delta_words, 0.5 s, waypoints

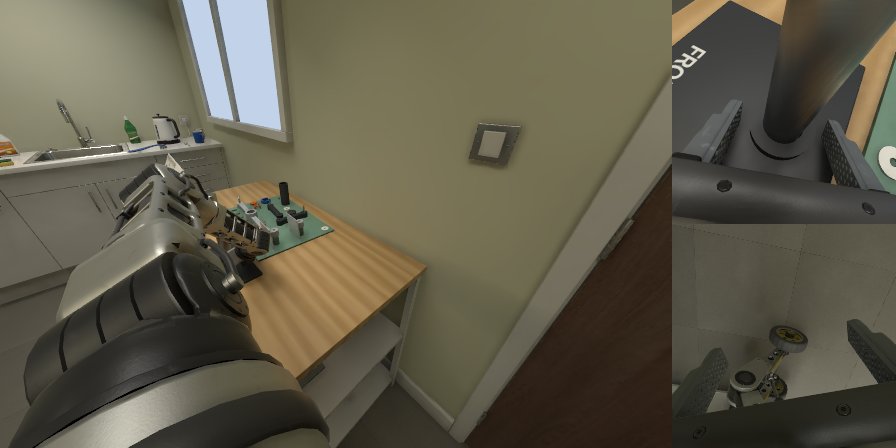R 336 502 -465, 0 100 0, -42 0 -91, 110. L -366 485 607, -70 59 40, 50 0 87, 74. Base. Head 55 30. Camera 1293, 0 50 87, 100 0 0

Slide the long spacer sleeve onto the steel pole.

L up 38 B500500500
